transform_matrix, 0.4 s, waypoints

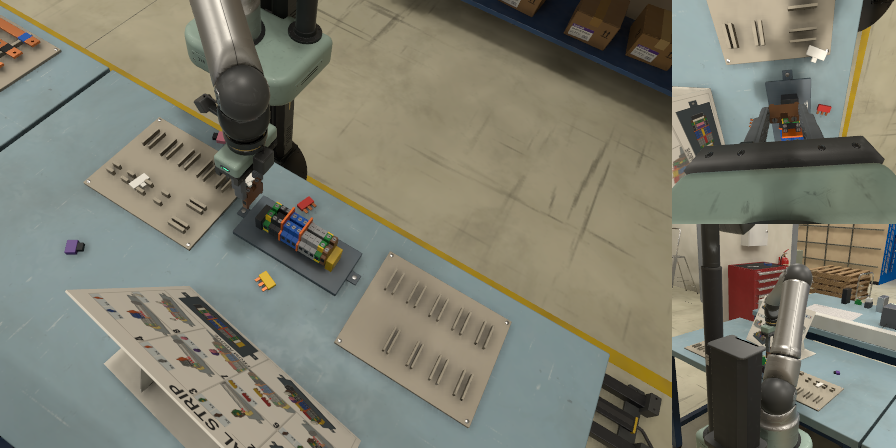R 438 355 137, 0 -1 -100, -100 -1 0, 41. Base. Camera 811 676 840, -48 -18 -86, -52 85 12
matrix: 0.006 -1.000 0.002 0.438 -1.000 -0.006 -0.005 0.355 0.005 -0.002 -1.000 0.137; gripper: 0.041
base: 0.000 0.000 0.000

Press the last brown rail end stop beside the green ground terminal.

matrix: 0.007 -1.000 0.000 0.427 -1.000 -0.007 -0.004 0.375 0.004 0.000 -1.000 0.107; gripper: 0.031
